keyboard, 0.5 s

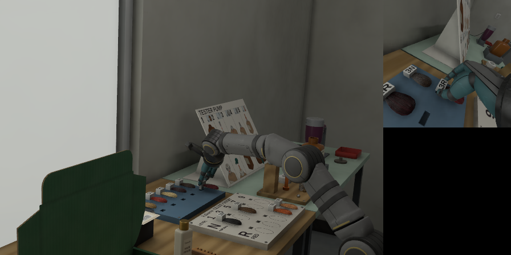R 63 490 1580, -35 91 20, 49 0 87, 12, tips 13 22 104, 13 55 105, 5 36 58. Base. Camera 521, 1 19 98, 100 -5 0

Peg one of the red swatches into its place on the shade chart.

> d47 r18 s80 x12 middle 0 0 -3
